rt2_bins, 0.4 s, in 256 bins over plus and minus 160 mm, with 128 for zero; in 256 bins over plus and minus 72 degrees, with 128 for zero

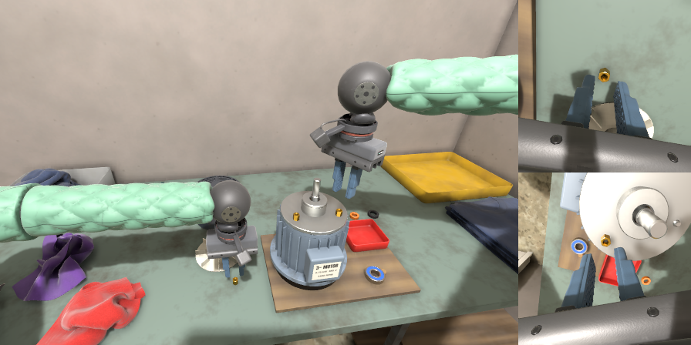R 503 -368 264, 0 0 -100, 95 30 0, 23. L 555 -127 48, 0 0 -100, 22 98 0, 23. Camera 145 -37 567, 81 -31 -50, -36 -93 0

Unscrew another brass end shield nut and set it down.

0 129 128 123 128 127 109 203 128 128 128 128 128 128 202
